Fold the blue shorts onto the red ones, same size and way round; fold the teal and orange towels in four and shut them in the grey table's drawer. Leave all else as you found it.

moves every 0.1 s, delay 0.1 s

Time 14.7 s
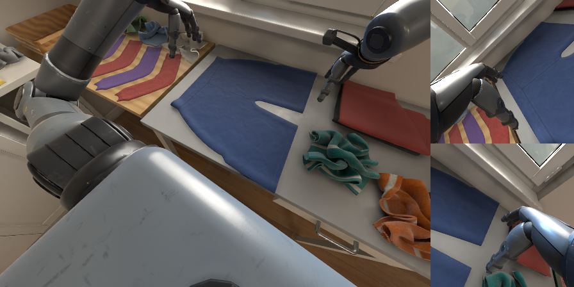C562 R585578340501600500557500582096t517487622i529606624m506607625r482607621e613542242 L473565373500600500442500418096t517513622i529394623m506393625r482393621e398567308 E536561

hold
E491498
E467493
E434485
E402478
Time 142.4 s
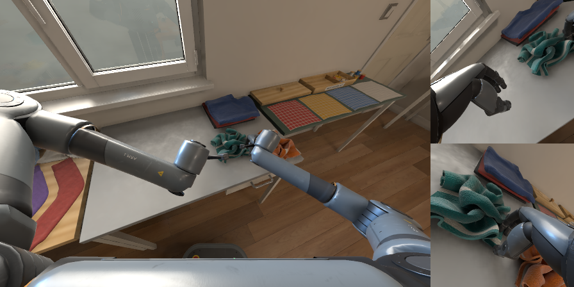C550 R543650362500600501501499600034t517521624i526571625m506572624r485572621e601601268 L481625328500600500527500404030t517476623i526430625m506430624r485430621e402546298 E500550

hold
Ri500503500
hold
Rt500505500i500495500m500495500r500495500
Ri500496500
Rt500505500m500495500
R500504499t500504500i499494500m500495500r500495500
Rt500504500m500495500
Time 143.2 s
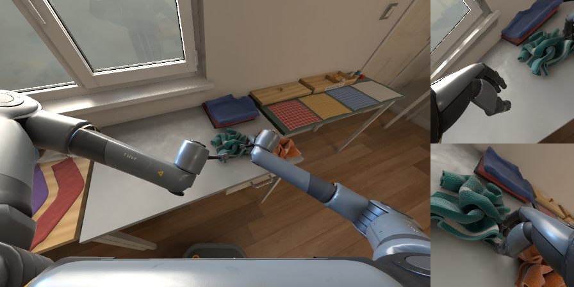C550 R543650363500600501501499600027t517525624i526569625m506568625r486568621e601601268 L481625328500600500527500404030t517476623i526430625m506430624r485430621e402546298 E500550

Rt500504500m500495500r500496500
Rt500504500i499494500m500495500r500495500
Rt500504500i499494500m500495500
Rt500504500i499493500m500495500r500495500
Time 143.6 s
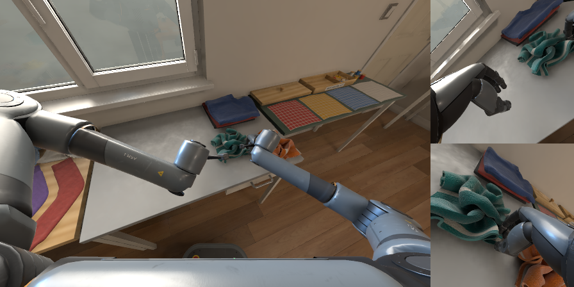C550 R543650363500600501501499600017t517530624i525565625m506561625r486562621e601601268 L481625328500600500527500404030t517476623i526430625m506430624r485430621e402546298 E500550

Rt500504500i499492499m500495500r500495500
R501504498t500505500i499492499m500495500r500495500
Rt500505500i499493499m500495500r500495500
Rt500505500i499495500m500494500r500495500
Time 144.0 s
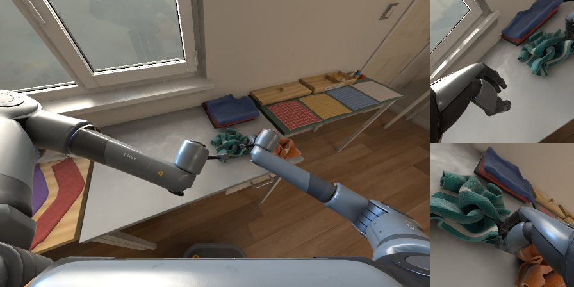C550 R543650362500600501501499600005t517534624i524557625m506555625r487556621e601601268 L481625328500600500527500404030t517476623i526430625m506430624r485430621e402546298 E500550

Rt500506500i500498500m500494500r500495500
Rt500507499i500500499m500494499r500495500
Rt501513496i499492497m500495497r500496500
Rt502523491i499485495m500493496
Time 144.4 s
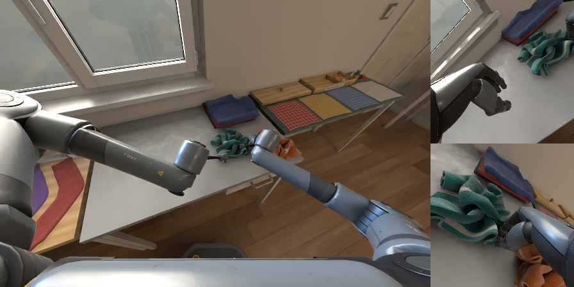C550 R543650362500600500501500600000t517536625i524555625m506551626r487550621e601601268 L481625328500600500527500404030t517476623i526430625m506430624r485430621e402546298 E500550

Rt504529487i498480493m500492495
hold
hold
Rm500496498
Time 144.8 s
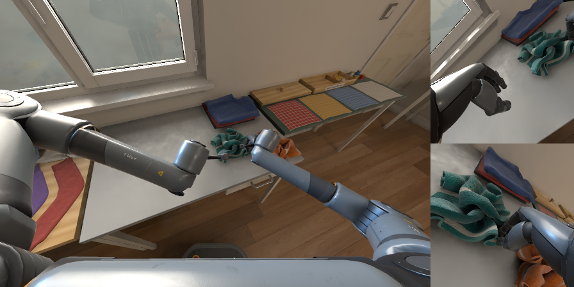C550 R543650362500600501501499600000t515540624i524554626m506546623r487548621e601601268 L481625328500600500527500404030t517476623i526430625m506430624r485430621e402546298 E500550

R500504499
hold
hold
hold
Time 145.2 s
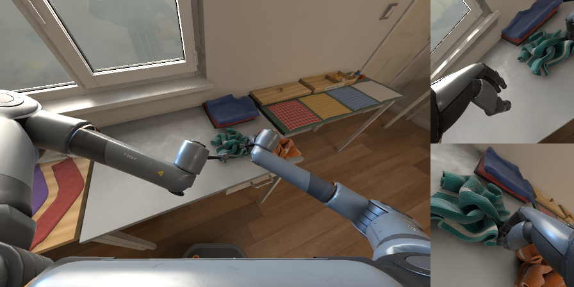C550 R542650362500600500501500600000t515540624i524553626m506546623r487548621e601601268 L481625328500600500527500404030t517476623i526430625m506430624r485430621e402546298 E500550

hold
R501504499
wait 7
R501500498
R502496497499500499500
R502490497
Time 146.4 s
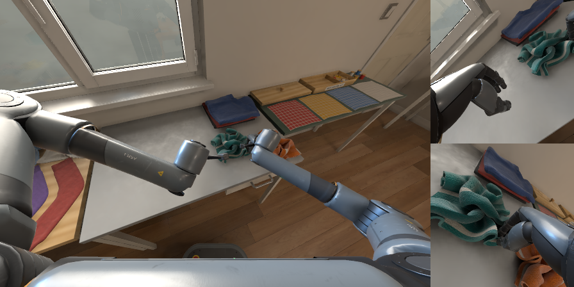C550 R543649362500600500501500600000t515540624i524554626m506546623r487548621e601601267 L481625328500600500527500404030t517476623i526430625m506430624r485430621e402546298 E500550

R503484497
R504483496500499500500
R505484495
R506485494
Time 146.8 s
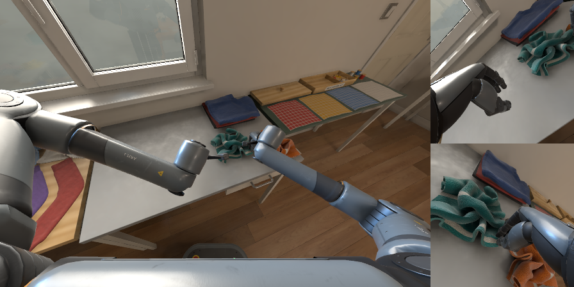C550 R544643360500600500500500600000t515540624i524554626m506546623r487548621e603599267 L481625328500600500527500404030t517476623i526430625m506430624r485430621e402546298 E500550

R508486493
R508487493
R509487493
R509489493
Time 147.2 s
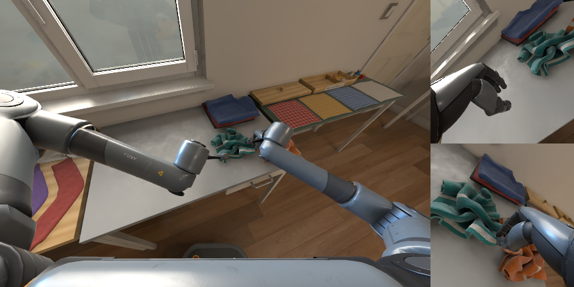C550 R548637357500600500500500600000t515540624i524554626m506546623r487548621e607596265 L481625328500600500527500404030t517476623i526430625m506430624r485430621e402546298 E500550

R508491493
R506493494
R505495496
hold
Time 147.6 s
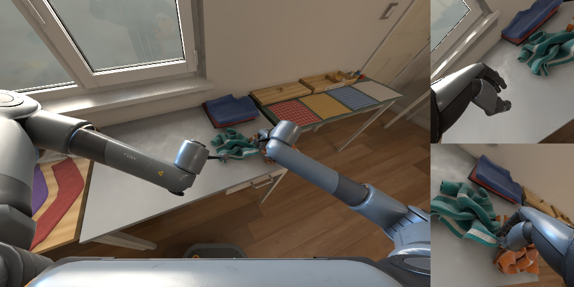C550 R551633355500600500500500600000t515540624i524554626m506546623r487548621e610593262 L481625328500600500527500404030t517476623i526430625m506430624r485430621e402546298 E500550

hold
hold
hold
hold
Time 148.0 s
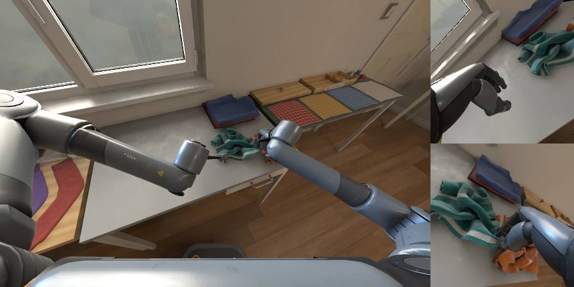C550 R551633354500600500500500600000t515540624i524554626m506546623r487548621e611593261 L481625328500600500527500404030t517476623i526430625m506430624r485430621e402546298 E500550

hold
R503499496
R507498492
R511497487e510490487
R512496484e512488484
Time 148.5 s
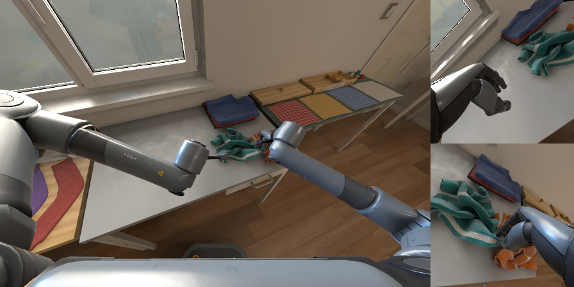C550 R553633352501600499500501600000t515540624i524554626m506546623r487548621e612592259 L481625328500600500527500404030t517476623i526430625m506430624r485430621e402546298 E500550

R513497483
R514497483
R514497483
R513497483500501500500
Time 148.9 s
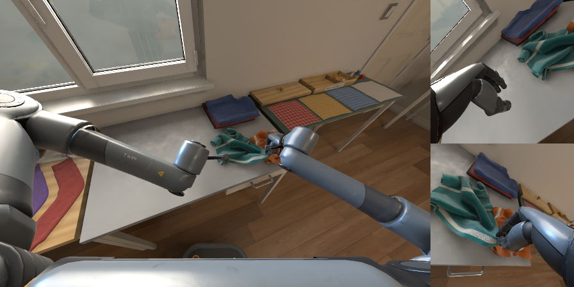C550 R559631344501600500500500600000t515540624i524554626m506546623r487548621e617587251 L481625328500600500527500404030t517476623i526430625m506430624r485430621e402546298 E500550

R512497484
R511497486
R509498489
R506498492
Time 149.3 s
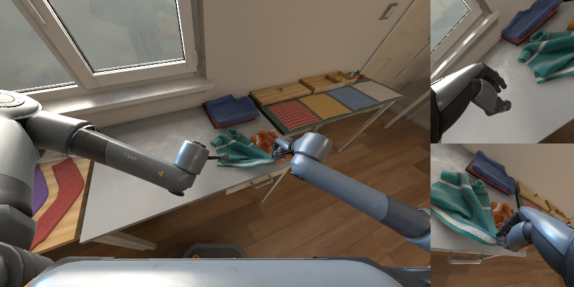C550 R564630338500600500501500600000t515540624i524554626m506546623r487548621e621582243 L481625328500600500527500404030t517476623i526430625m506430624r485430621e402546298 E500550

R503499496
hold
hold
hold
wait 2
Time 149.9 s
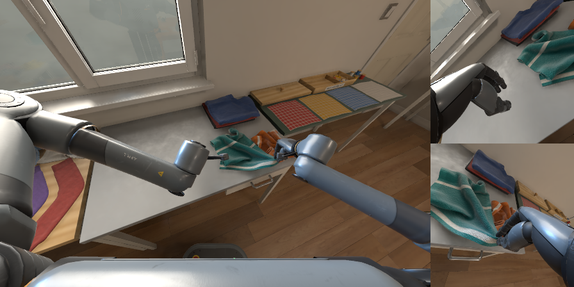C550 R565630336501600500501500600000t515540624i524554626m506546623r487548621e622580241 L481625328500600500527500404030t517476623i526430625m506430624r485430621e402546298 E500550

hold
L504502502499502500500
L509504504498505500500
R499501500 L513508506496509500500
R498501499 L516511507495512500500
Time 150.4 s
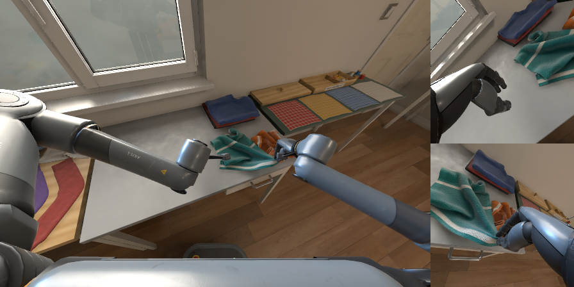C550 R565630336501600500501500600000t515540624i524554626m506546623r487548621e622580241 L483626329500600498522498402030t517476623i526430625m506430624r485430621e403546299 E500550

R498501499 L517513507495513499500
R498501499500500501500 L516514507495513499500
R497501499 L514515506495513499500
R497501499 L512517504495512500500
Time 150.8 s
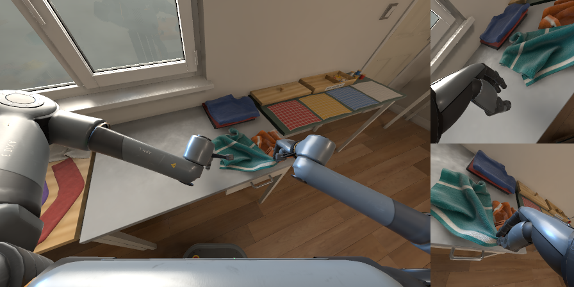C550 R564630336500600500501500600000t515540624i524554626m506546623r487548621e622581241 L491632332500599490502490401030t517476623i526430625m506430624r485430621e407548301 E500550

L510519503497508500500e509508506
R498501499 L508520502e510510505
R497501499 L507520502e510512505
R497501499e500500502 L506521501
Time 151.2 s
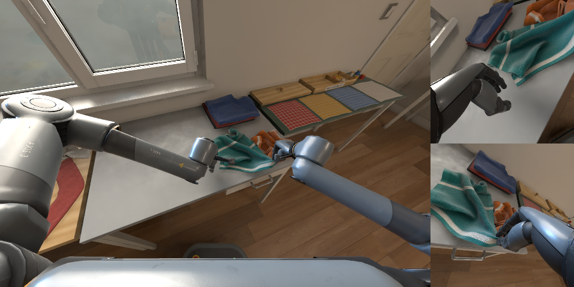C550 R563631336500600500501500600000t515540624i524554626m506546623r487548621e622582241 L495641334498599486493486401030t517476623i526430625m506430624r485430621e411552303 E500550

R497501499 L508518501
R498500500 L510513502
R498501500 L509510501
L508506501
